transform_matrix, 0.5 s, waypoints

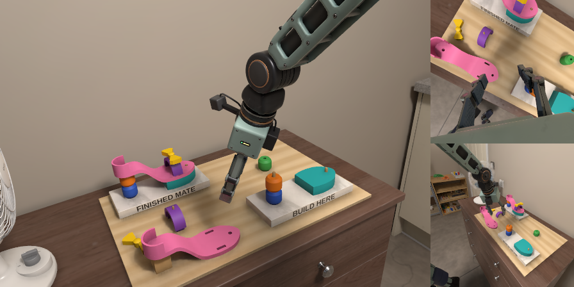R 500 258 1028, 30 24 -92, 89 -43 18, 78. Base. Camera -127 327 1444, 89 -5 -46, -10 -99 -8
matrix: 0.348 0.887 0.303 0.500 0.872 -0.425 0.244 0.258 0.345 0.179 -0.921 1.028; gripper: 0.078
base: 0.000 0.000 0.000

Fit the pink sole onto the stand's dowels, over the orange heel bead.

matrix: -0.219 0.974 0.066 0.452 0.973 0.213 0.084 0.354 0.067 0.082 -0.994 1.013
